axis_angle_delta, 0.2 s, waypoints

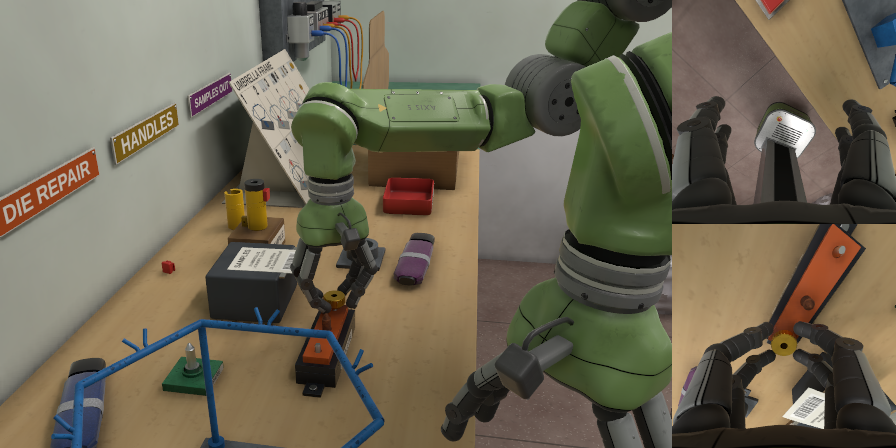R 491 -183 62, 0 -1 -100, 99 11 0, 22, tips 19 -19 147, 18 19 147, -18 19 146, -18 -18 146. L 437 297 179, 9 -3 -100, 44 -89 7, 126, tips 18 74 147, 18 -74 147, -18 -74 147, -18 74 147. Base. Camera 647 602 522, -18 -90 -40, -98 21 -3

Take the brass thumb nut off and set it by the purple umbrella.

right position: 0.0 0.0 -0.1; rotation: -0.01 0.00 -1.00 8.4; gripper: 2.1; thumb: 0.0 0.0 0.0; index: 0.0 0.0 0.0; middle: 0.0 0.1 0.0; ring: 0.0 -0.1 0.0
left position: 0.0 0.0 0.0
base: 0.0 0.0 0.0
